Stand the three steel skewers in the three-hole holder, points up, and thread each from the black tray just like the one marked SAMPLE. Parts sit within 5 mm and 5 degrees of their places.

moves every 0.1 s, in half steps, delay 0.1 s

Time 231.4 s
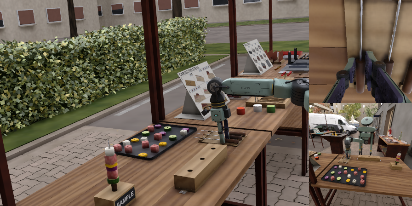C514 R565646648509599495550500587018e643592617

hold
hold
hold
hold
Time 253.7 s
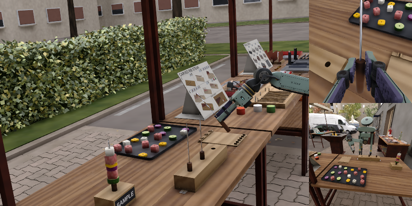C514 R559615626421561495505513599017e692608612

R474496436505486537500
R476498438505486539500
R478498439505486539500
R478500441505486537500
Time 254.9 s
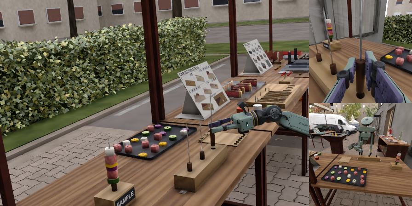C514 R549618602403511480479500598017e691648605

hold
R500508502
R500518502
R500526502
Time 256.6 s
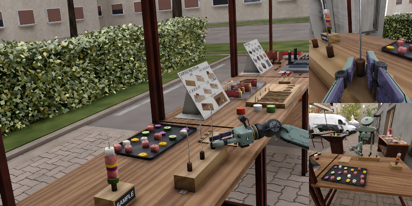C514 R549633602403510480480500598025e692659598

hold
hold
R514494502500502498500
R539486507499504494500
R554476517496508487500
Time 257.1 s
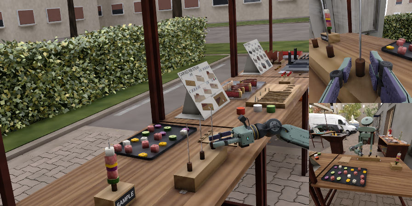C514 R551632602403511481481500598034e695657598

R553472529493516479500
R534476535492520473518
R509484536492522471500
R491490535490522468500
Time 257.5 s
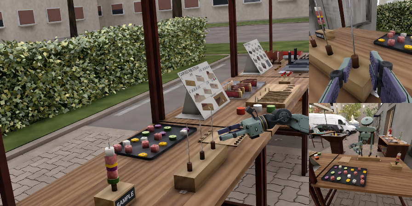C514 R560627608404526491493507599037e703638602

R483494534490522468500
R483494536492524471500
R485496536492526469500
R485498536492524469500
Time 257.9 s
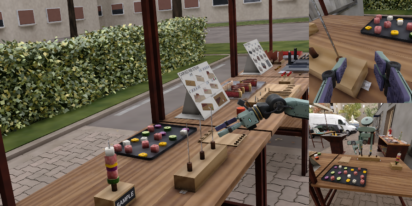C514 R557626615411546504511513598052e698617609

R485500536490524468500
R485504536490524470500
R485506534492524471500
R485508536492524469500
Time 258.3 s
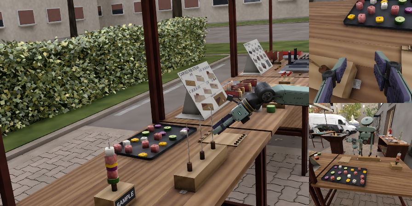C514 R554626623425565514531516594052e687601613

R483510536490524468500
R485510536490522468500
R485510536492524469500
R485512536492524469500
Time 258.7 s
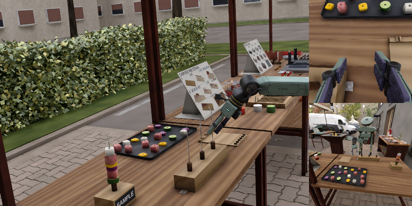C514 R551628630445581519549513586052e672589615

R485514534492524471500
R485516536492522471500
R486516532492522471500
R488512527493518475500
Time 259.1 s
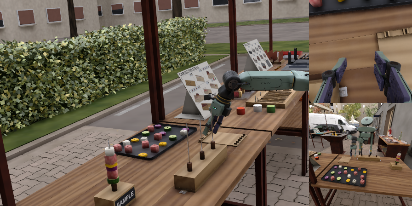C514 R548631638467592521565506576052e655583615

R491508521496514481500
R496504514499508490500
hold
hold
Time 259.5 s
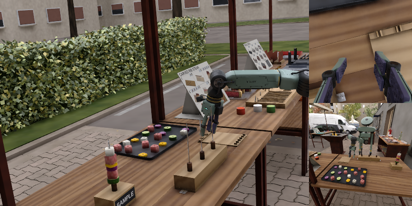C514 R546633641479596521571500570052e648582614

R500500500500500500500
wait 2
B502499500
B508494502
B517487503
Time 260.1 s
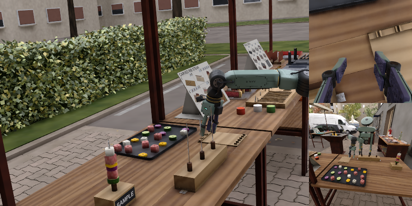C514 R546632641480596521571500570052e647582614

B526480505
B534474506
B541469508
B547465509
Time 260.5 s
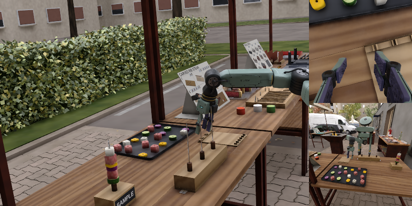C514 R539632653479596521570500571052e640582630

B552462510
B556459511
B557458511
B556458511
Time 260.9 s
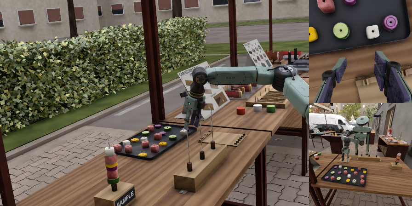C514 R526633674479596520568500573052e627582655

B554459511
B550462510
B546466509
B541470508
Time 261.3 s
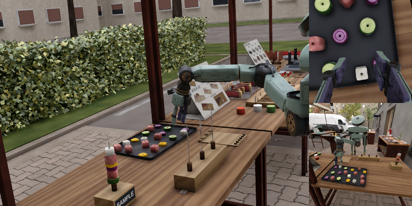C514 R514633693478596519566500575052e618582673

B534475507
B526481505
B517487503
B508494501
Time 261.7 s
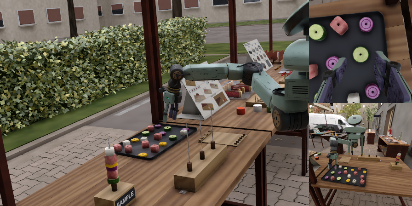C514 R505633706478596519565500576052e608582689

hold
R500498498
hold
hold
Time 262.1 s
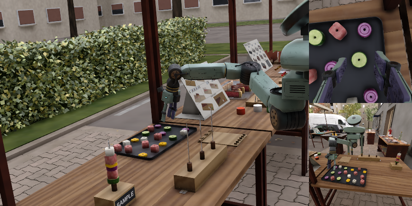C514 R504632708478596519564500577052e607582691

hold
hold
R498520498
R499538494
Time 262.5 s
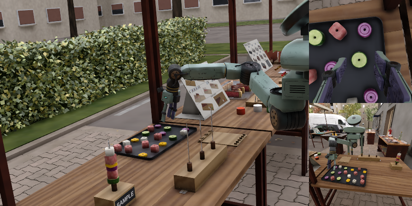C514 R503634708478596519564500576052e607583691

R499550494
R498548498
R500540500
R500528500
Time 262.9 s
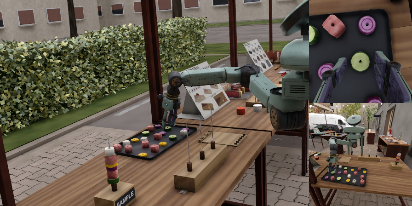C514 R503644707478596519564500576052e607587692

hold
R500504500
hold
R500500500500500500460
R500500500500500500460
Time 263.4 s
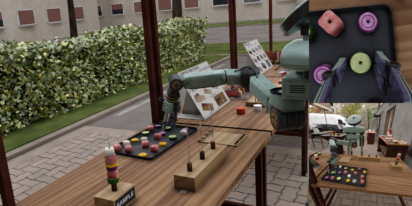C514 R503645707478596519564500576052e607587692

R500500500500500500460
R500500500500500500460
R500500500500500500460
hold
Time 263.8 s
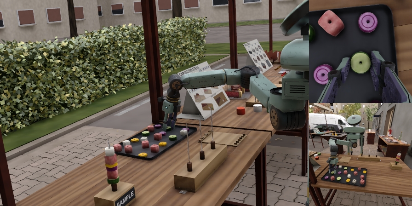C514 R503645707478596519564500576038e607587692

hold
hold
hold
hold
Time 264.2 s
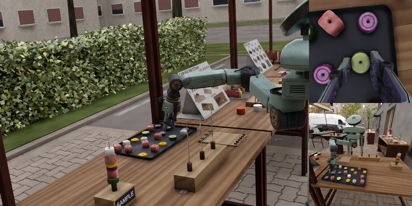C514 R503645707478596519564500576036e607587692

R502474498
R503446492500498500500
R512422473500494500500
R520418452500490500500e519476494
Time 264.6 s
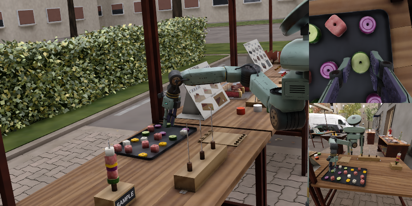C514 R504638706477596519564500577035e608585692

R530424429500484500500e528488500
R535438416498480498500e528490500
R536448410498480498500e524496501
R539448406498480498500e518506504
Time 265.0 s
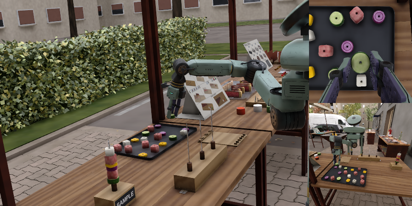C514 R511622689475595516553500585035e614580691

R538448408498480500500e514496500
R538448408498480500500e515486496
R539448406498480498500
R539448406498480498500
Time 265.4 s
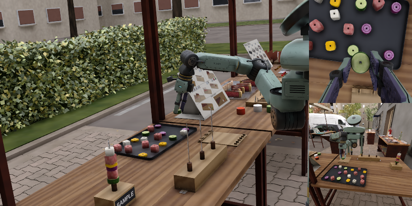C514 R519611670473595512541500591035e618578691

R539448406500478498500
R539448406498478500500
R537448406498480500500
R536448408498480498500
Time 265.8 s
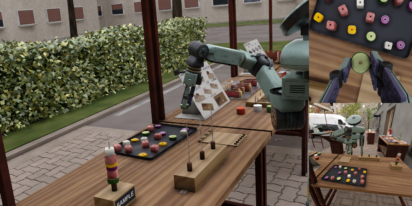C514 R527600651471595508527500596035e619572688

R538448408498480498500
R539448406498480500500
R538450408498480500500
R539452406500478498500
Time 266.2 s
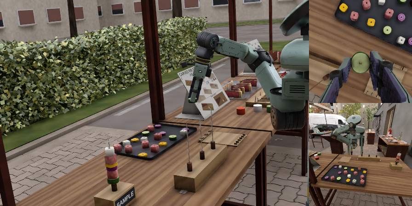C514 R535589632470595504513500599035e617566684

R539460402500478498500e456482484
R542470399498480500500e441494488
R539488402498482500500e450492485
R536500410498484498500e462484481
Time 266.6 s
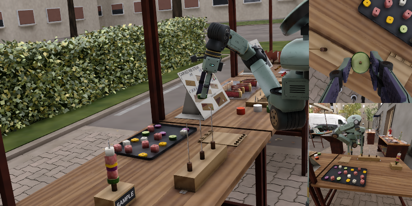C514 R543583615470595500500500600035e610563681

R530506427498486498500e460494485
R520506454498490500500e455508492
R509506479e468512500
Re486506500
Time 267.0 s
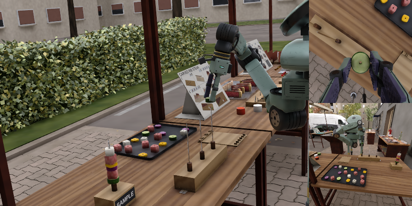C514 R548584602470596498492500600035e600562678

hold
hold
R500510498500500500506
R500520498
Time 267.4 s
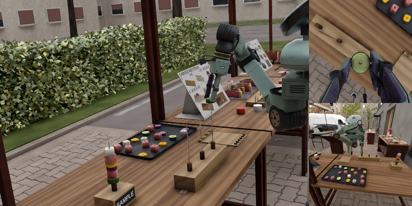C514 R548585601471596497492500600035e600562679

R498526498
R498528500
R500542500
R500558500
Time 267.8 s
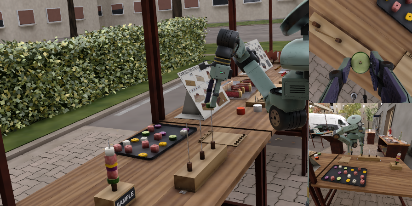C514 R548590601471596497492500600036e600564679

R500572500
R500580500
R502582500e485542518
R502580500e467560520
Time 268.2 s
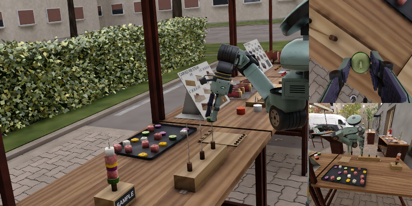C514 R548605601471596498492500600036e600569683

R500580500e470556516
R500570500e484538512
R502552500
R502536500500500500517
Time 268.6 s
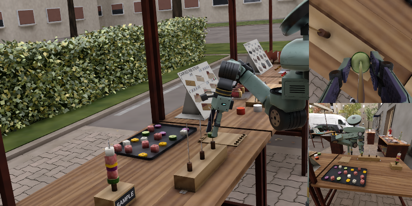C514 R548621601471596497492500600036e595579686

R500518500
R500506500
hold
hold
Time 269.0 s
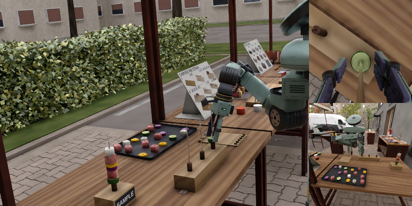C514 R548625601471596497492500600053e595581687

hold
R500472500
R500440500
R500410500
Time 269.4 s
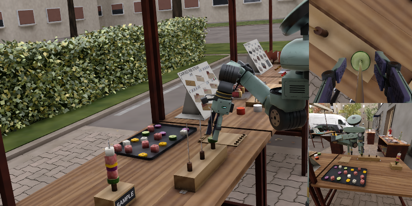C514 R548621601471596497492500600053e595580687

R498394500
R498386500e497456475
R496388501e495456473
R474416515502508500500e495466479
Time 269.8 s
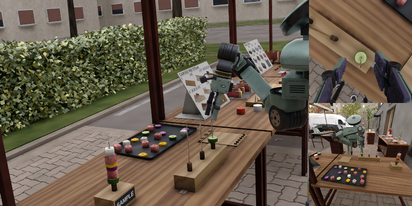C514 R548599601471596497492500600053e596572683

R450450530502514500492
R430504541500520500500
R419544548500522500500
R415564551500522500500
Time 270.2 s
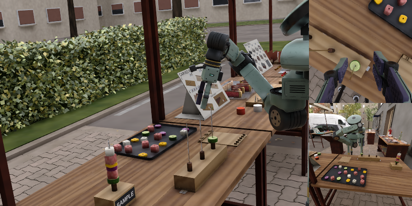C514 R537593607471596500503500600045e595568680

R417566549500522500500
R417566551500522502500
R417568551502524502500e477526505
R417566549502522502500
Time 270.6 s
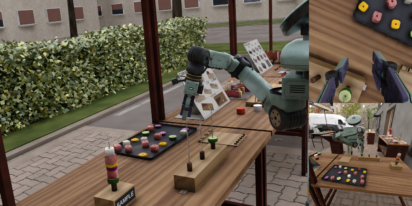C514 R518608619472596506520500598045e591573682

R415568549502522502500
R417566551502522502500
R417568551500524502500
R421564548500522502500
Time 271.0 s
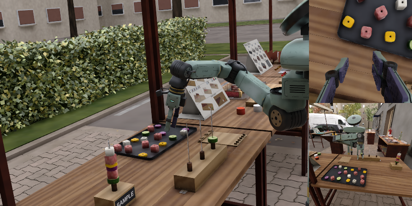C514 R503620628474596510533500594045e586577681

R428558543502520502500
R441546533502516502500
R461534523500512502500
R480518512
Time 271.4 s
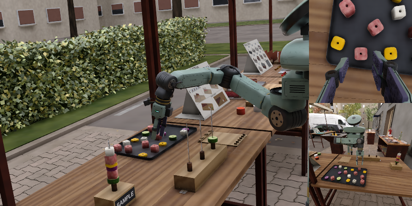C514 R488631636475596513546500589045e578583679

R493506505
hold
R500500500
R500502500
R500518500502494500500
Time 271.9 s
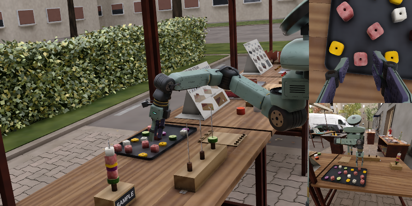C514 R488632637474596513547500588045e577583679

R500538502500490500500
R500550502
R500548502
R500540500
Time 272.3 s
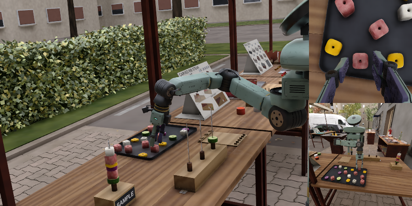C514 R487639637474596512543500590045e578586681

R500528500
R500512500
R500504500
hold
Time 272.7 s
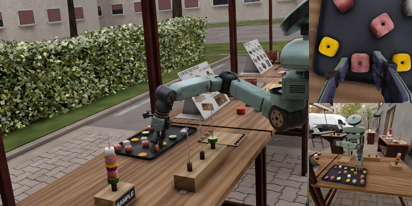C514 R487644637474596512543500590045e577589681

R500500500500498500460
R500500500500498500460
R500500500500500500460
R500500500500500500462
hold
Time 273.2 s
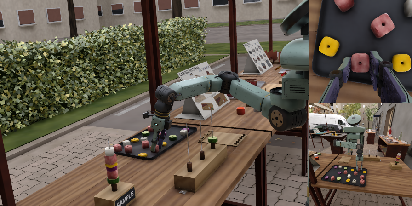C514 R487644637474596512542500591031e577589682

hold
hold
hold
hold
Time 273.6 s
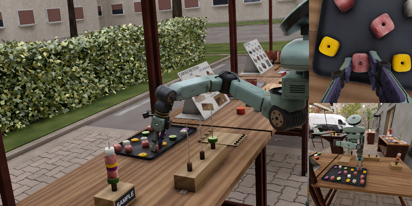C514 R487644637474596512542500591030e577589682

hold
R502474498
R504446497e503480494
R517418490502502500500e509466493
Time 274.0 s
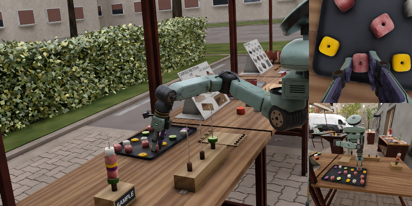C514 R488641637474596512542500591028e578587681

R531410480500502500500
R548410470500502500500
R562414462500504500500
R568420459e519470496
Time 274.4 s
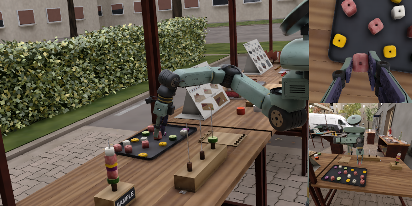C514 R495623632473596513543500590028e583577680

R566424458500502498500e506488497
R566424458500504498500e507480493
R568424459e514464488
R568422457500504498500
